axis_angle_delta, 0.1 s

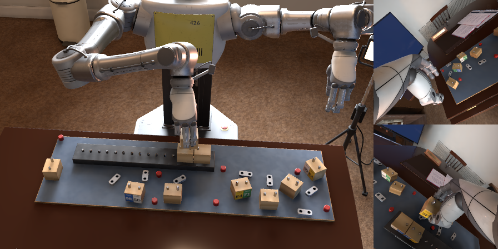R 605 53 189, 1 1 -100, 99 10 1, 37, tips 14 24 134, 26 78 135, 7 78 135, -11 45 61. L 493 459 256, 0 0 -100, -100 0 0, 52, tips 13 -16 134, 26 -85 135, 7 -85 135, -11 -43 72. Base. Camera 1442 102 1116, -69 -5 -72, -7 100 1

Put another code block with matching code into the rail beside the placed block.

right position: -2.6 -4.3 -0.4; rotation: -0.16 0.13 -0.98 3.6; gripper: 2.3; thumb: 0.5 4.3 -1.7; index: -0.3 -2.4 -0.7; middle: -0.1 -2.3 -0.9; ring: 0.0 0.1 -0.1
left position: 0.0 0.0 0.0; rotation: 0.57 0.80 0.17 0.1; gripper: 5.3; thumb: 0.0 0.0 0.0; index: 0.0 0.0 0.0; middle: 0.1 0.0 0.0; ring: 0.0 0.0 0.0
base: 0.0 0.0 0.0
